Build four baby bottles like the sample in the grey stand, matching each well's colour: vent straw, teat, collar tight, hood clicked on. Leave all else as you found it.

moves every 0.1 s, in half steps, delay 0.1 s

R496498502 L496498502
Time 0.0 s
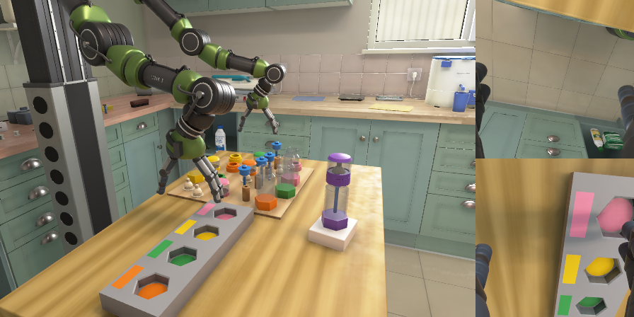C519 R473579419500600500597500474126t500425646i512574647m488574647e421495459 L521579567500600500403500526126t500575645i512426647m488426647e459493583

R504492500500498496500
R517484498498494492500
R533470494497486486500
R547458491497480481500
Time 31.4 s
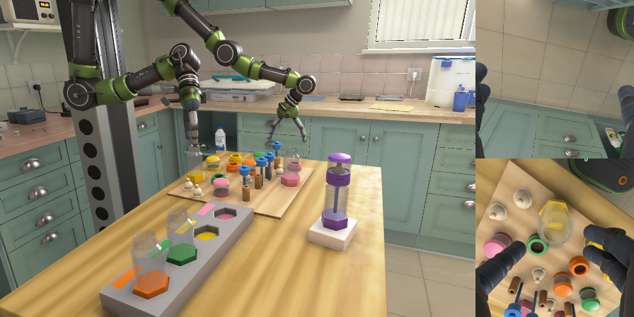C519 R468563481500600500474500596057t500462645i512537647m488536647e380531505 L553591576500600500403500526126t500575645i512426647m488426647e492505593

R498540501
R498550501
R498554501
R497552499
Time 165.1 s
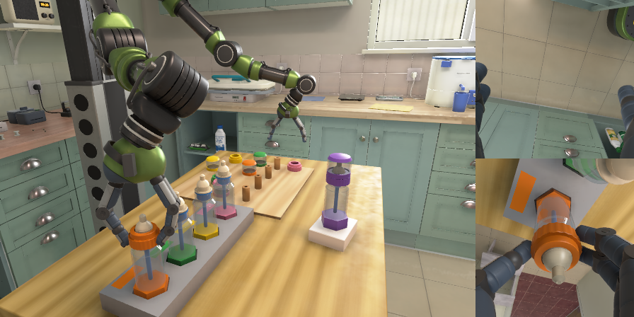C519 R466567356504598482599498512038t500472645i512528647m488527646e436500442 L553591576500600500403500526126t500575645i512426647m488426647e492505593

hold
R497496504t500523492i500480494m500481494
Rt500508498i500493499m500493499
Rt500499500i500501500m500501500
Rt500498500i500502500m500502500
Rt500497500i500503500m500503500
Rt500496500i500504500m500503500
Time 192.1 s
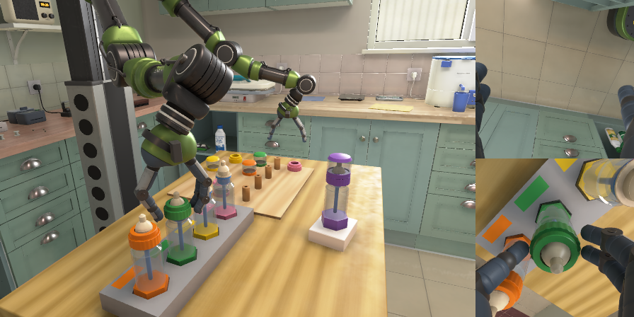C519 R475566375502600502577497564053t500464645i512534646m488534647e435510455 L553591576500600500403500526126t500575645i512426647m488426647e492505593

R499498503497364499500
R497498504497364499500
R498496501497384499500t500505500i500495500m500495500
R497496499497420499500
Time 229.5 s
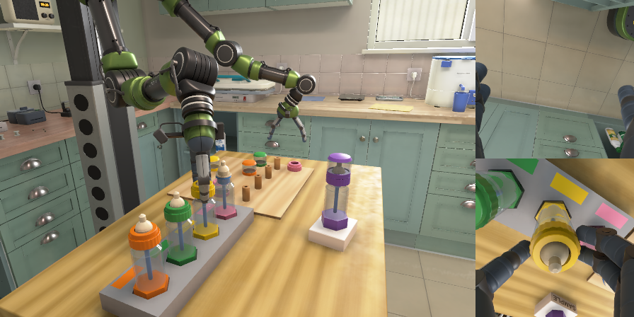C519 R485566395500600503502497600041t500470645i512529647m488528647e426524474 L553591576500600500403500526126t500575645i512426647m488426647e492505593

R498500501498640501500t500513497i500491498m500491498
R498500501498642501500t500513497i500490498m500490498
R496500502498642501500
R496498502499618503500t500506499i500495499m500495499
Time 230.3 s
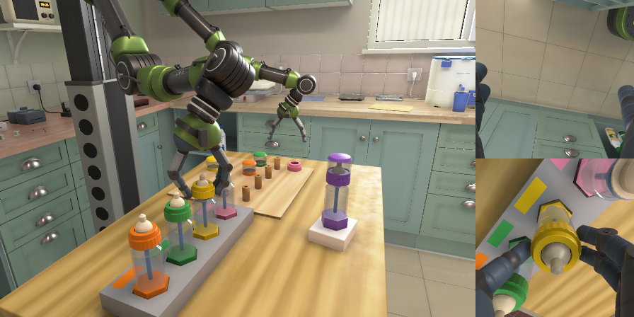C519 R484566395502600501592498538044t500469645i512530646m488530647e438514463 L553591576500600500403500526126t500575645i512426647m488426647e492505593

R499496503500432500500t500496500i500505500m500506500
R501498502500396500500t500496500
R501496502500376500500m500503500
R500496500497366499500
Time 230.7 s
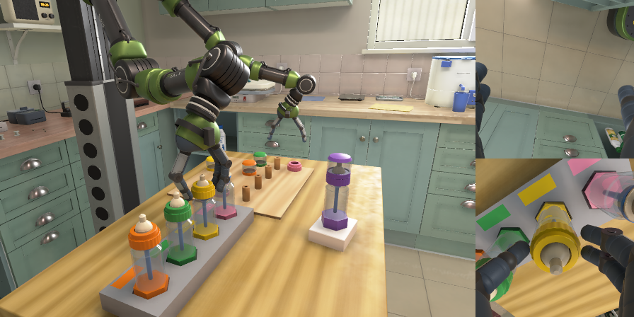C519 R485566395502600502570497571052t500465645i512534646m488535647e436517467 L553591576500600500403500526126t500575645i512426647m488426647e492505593

R498496501497364499500
R498498501497362499500
R498498501497362499500
R500496500497382499500t500504500i500495500m500495500
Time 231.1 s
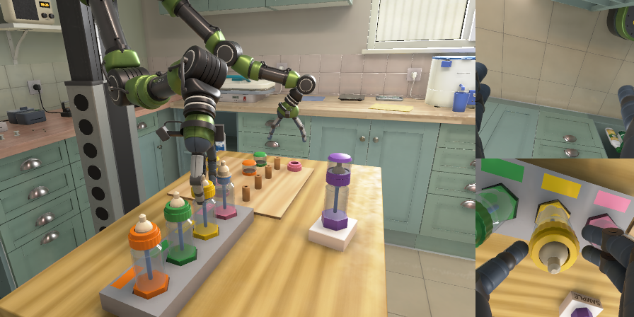C519 R485566395500600503497497600053t500464645i512535646m488535647e427523473 L553591576500600500403500526126t500575645i512426647m488426647e492505593

R500496500496420497500
R497498499497458499500t500505500i500495500m500495500
R496500502499486498500t500504500i500495500m500495500
R496498502500522500500t500504500i500495500m500495500
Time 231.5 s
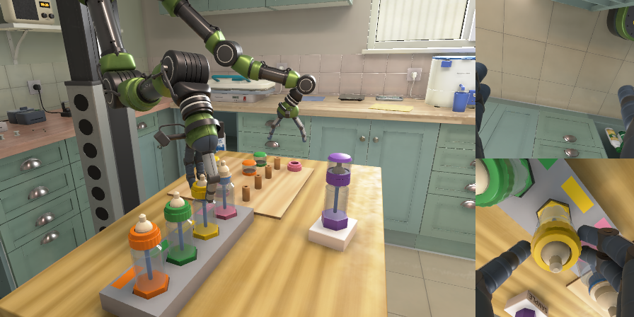C519 R485566395499600502454498589044t500469645i512530646m488530647e423525475 L553591576500600500403500526126t500575645i512426647m488426647e492505593

R496498502500568500500t500501500i500499500m500495500
R496500502500606500500t500502500i500499500m500498500
R498500501500628500500t500507499i500495499m500495499
R498500501500638500500t500513497i500491498m500492498
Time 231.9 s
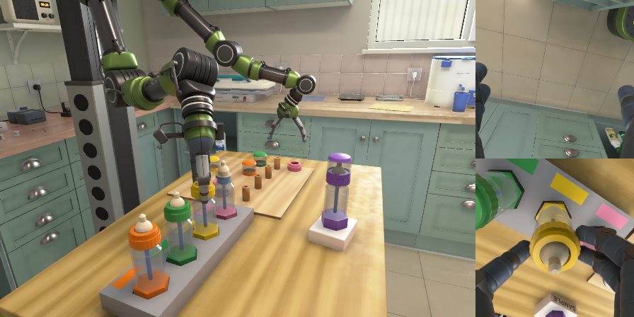C519 R485566395500600503492497600042t500469645i512529647m488528647e425524475 L553591576500600500403500526126t500575645i512426647m488426647e492505593

R498500501498640501500t500513497i500491498m500491498
R496500502498642501500t500514496i500490497m500490497
R496500502498642501500t500513497i500489498
R496498502499618503500t500506499i500495499m500495499
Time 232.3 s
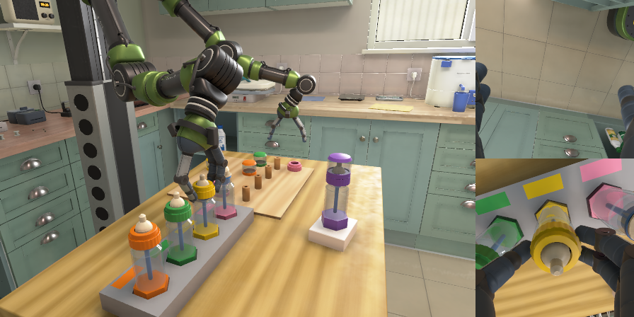C519 R485566395502600502567497574039t500471645i512528646m488527646e433519469 L553591576500600500403500526126t500575645i512426647m488426647e492505593

R496496502499578503500t500499500i500500501m500500501
R496496502t500498500i500502500m500502500
R496496502500510500500t500497500i500503500m500503500
R498496501500476500500t500497500i500504500m500504500
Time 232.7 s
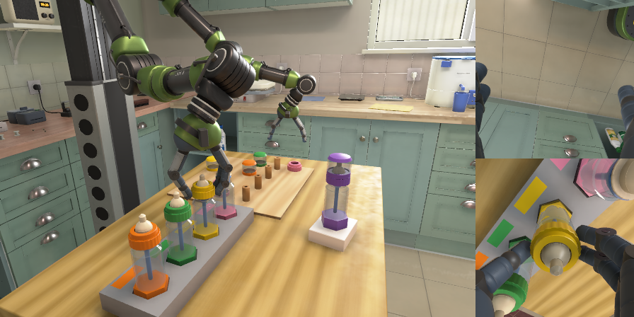C519 R484566395502600500592498538043t500469645i512529647m488529647e438514464 L553591576500600500403500526126t500575645i512426647m488426647e492505593

R498496501500434500500t500495500i500506500m500506500
R501498502500396500500i500504500
R501498502500374500500m500503500
R499498503500366500500
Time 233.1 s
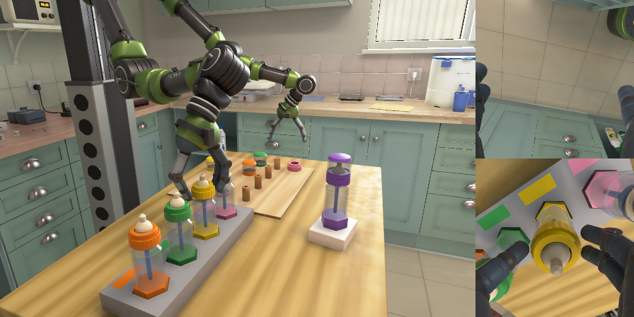C519 R485566395502600502570497571052t500465645i512534647m488535647e436517467 L553591576500600500403500526126t500575645i512426647m488426647e492505593

R498496501497364499500
R498496501497362499500
R498496501497362499500
R499496498497382499500t500504501i500495500m500495500
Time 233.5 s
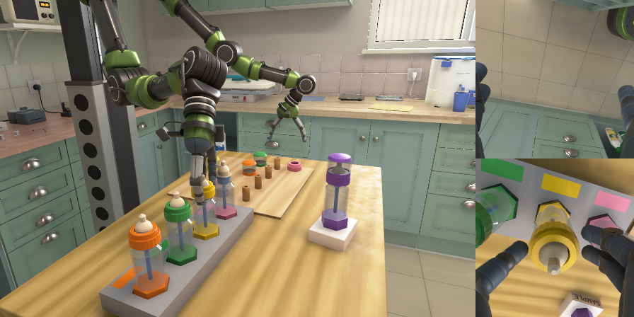C519 R485566396500600503497497600053t500464645i512535647m488535647e427523474 L553591576500600500403500526126t500575645i512426647m488426647e492505593

R499496498496420497500
R500498500499456498500t500505500i500495500m500495500
R499498503499482498500t500505500i500495500m500495500
Rt500505500i500495500m500495500
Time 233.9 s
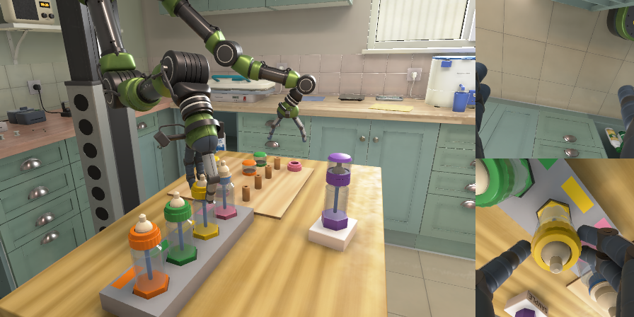C519 R485566395499600502453498588043t500469646i512530647m488530647e422525475 L553591576500600500403500526126t500575645i512426647m488426647e492505593

R496498502t500501500i500499500m500494500
R496498502500500500500t500503499i500497499m500498499
Rt500509497i500494498m500495498
R498498501500508500500t500514496i500490497m500491497
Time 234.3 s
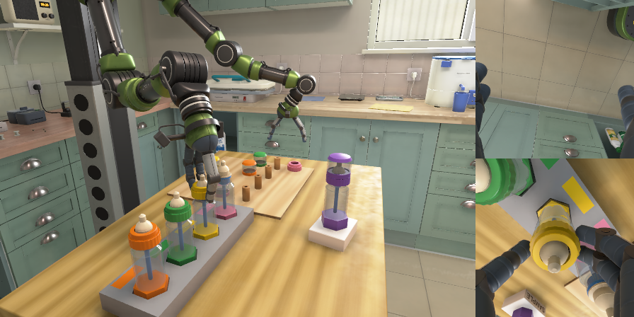C519 R485566395499600502452498588041t500470645i512528647m488528647e422525475 L553591576500600500403500526126t500575645i512426647m488426647e492505593

R498498501500546500500t500514496m500490497
R496500502500590500500i500489498
R496500502500622500500m500490498
R496500502498636501500
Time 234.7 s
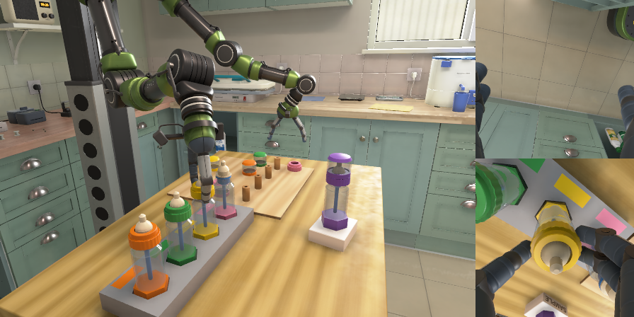C519 R485566395500600503491497600039t500472645i512528646m488528646e425524474 L553591576500600500403500526126t500575645i512426647m488426647e492505593

R498500501498640501500
R498502501498642501500
R496502502498642501500
R496500502499634503500t500509498i500492498m500492498
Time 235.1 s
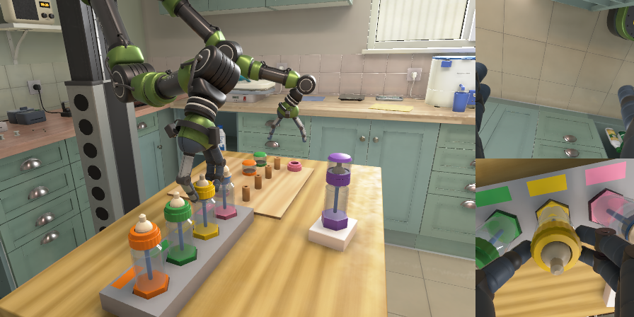C519 R485566395502600502567497574039t500472645i512528646m488528646e434519468 L553591576500600500403500526126t500575645i512426647m488426647e492505593

R496498502501598502500t500503500i500497500m500497500
R496498502501556502500t500499500i500501500m500501500
R496496502500522500500t500498500i500502500m500502500
R497496504500496500500t500497500i500503500m500503500
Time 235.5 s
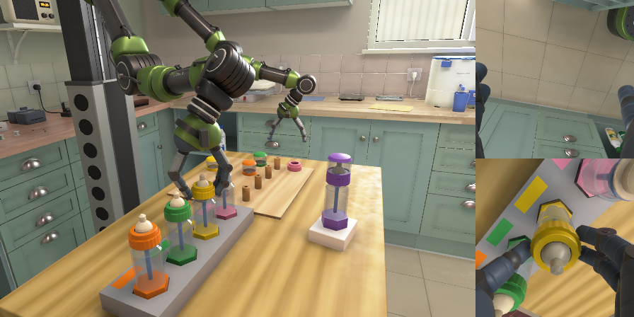C519 R484566395502600501592498539042t500470645i512529647m488529647e438514464 L553591576500600500403500526126t500575645i512426647m488426647e492505593

R499496503500454500500t500496500i500504500m500504500
R501498502500414500500t500496500i500505500m500506500
R501498502500384500500t500496500m500504500
R499498503500370500500
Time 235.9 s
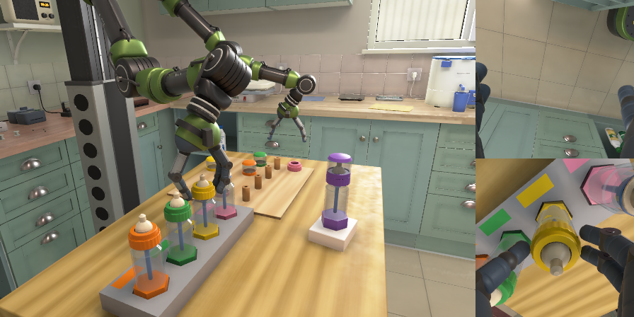C519 R485566395502600502576498564050t500466645i512533647m488534647e437516466 L553591576500600500403500526126t500575645i512426647m488426647e492505593

R498496501499364498500
R498496501499362498500
R498498501497362499500
R498498501497368499500t500504500i500496500m500496500
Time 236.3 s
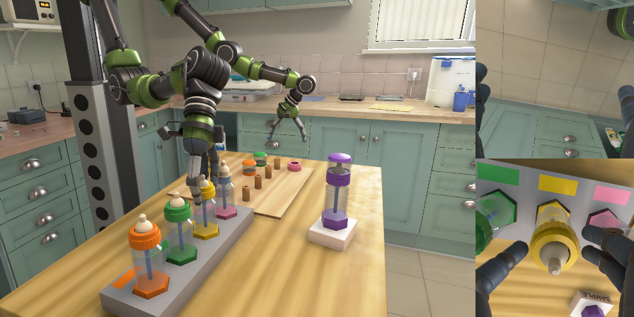C519 R485566395500600504507496600053t500464645i512535647m488535647e428523473 L553591576500600500403500526126t500575645i512426647m488426647e492505593

R500498500496402497500i500495500m500495500
R499496498496440497500t500505500i500495500m500495500
R498498501t500504500i500495500m500495500
R496498502500500500500t500504500i500495500m500495500
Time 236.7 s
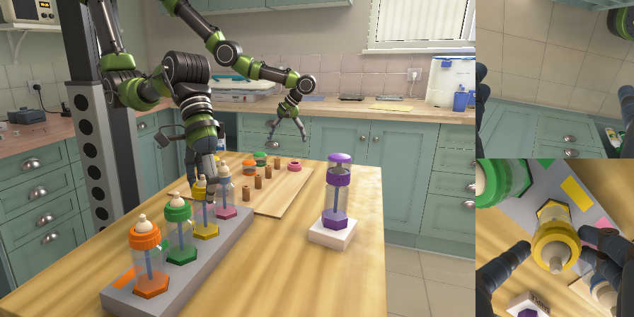C519 R485566395499600502454498589044t500469645i512530647m488530647e422525475 L553591576500600500403500526126t500575645i512426647m488426647e492505593

R496500502500544500500t500504500i500495500m500495500
R496500502500588500500t500503500i500498500m500498500
R496500502500620500500t500508498i500495498m500495498
R498500501500634500500t500513497i500491498m500491498
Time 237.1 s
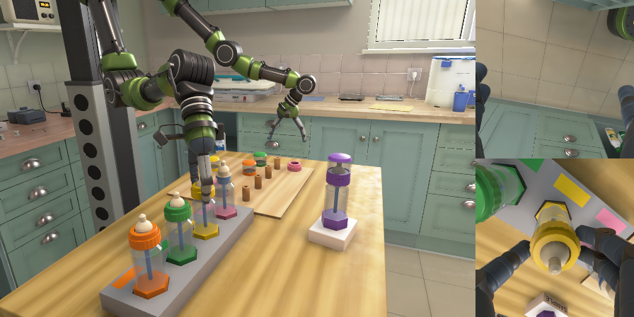C519 R485566395500600503492497600041t500470645i512528647m488528647e425524475 L553591576500600500403500526126t500575645i512426647m488426647e492505593

R497502499498640501500
R496502500498642501500t500513497i500490498m500490498
R496500502499642503500
R496500502499634503500t500509498i500492498m500492498
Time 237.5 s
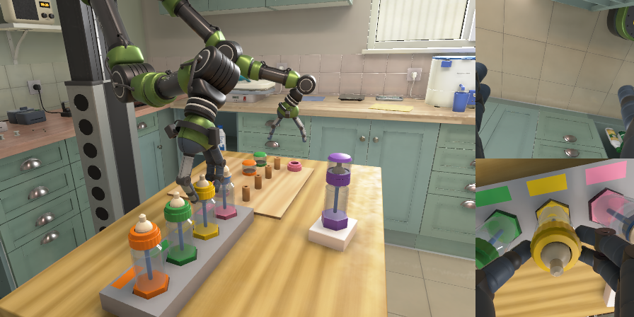C519 R485567395502600502559497580039t500471645i512528646m488528646e432520470 L553591576500600500403500526126t500575645i512426647m488426647e492505593

R496498502499598503500t500503500i500497500m500497500
R496496502501556502500t500499500i500501500m500501500
R496496502500520500500t500498500i500502500m500502500
R497496504500496500500t500497500i500504500m500503500
